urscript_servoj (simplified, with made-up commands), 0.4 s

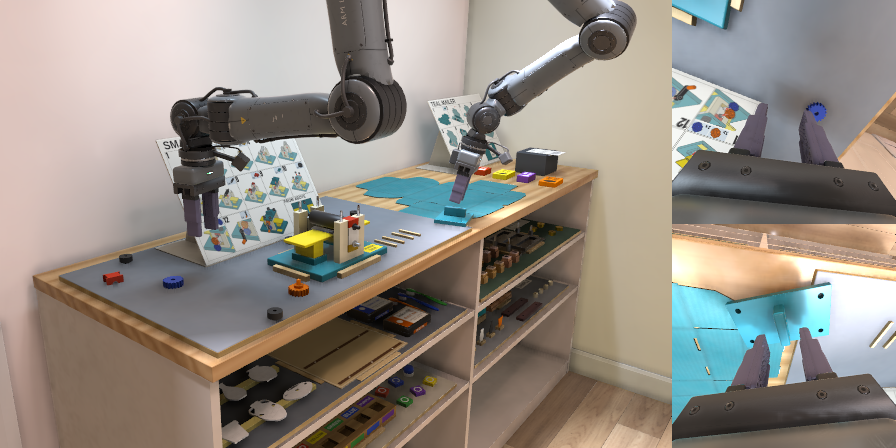R joints -51 24 19 106 -44 -34 25, 141 -393 912, 20 13 -97, -31 95 7, 38. L joints -17 -2 5 105 5 -89 2, 329 278 955, -1 -1 -100, -22 97 0, 40. Torso joints 774. Base. Camera -578 988 1307, 60 -74 -30, -78 -63 0
right: servoj([-0.8818, 0.4215, 0.3353, 1.8515, -0.7741, -0.5852, 0.4308])
right: rq_move(152)
left: servoj([-0.2914, -0.0352, 0.0917, 1.8394, 0.0918, -1.5531, 0.0347])
left: rq_move(146)
set_torso([0.774])
set_base([0.000, 0.000, 0.0000])

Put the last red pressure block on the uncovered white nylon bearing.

right: servoj([-0.8808, 0.4219, 0.3351, 1.8511, -0.7754, -0.5856, 0.4318])
left: servoj([-0.0432, -0.0326, 0.2499, 1.5446, 0.3107, -1.4898, 0.2875])
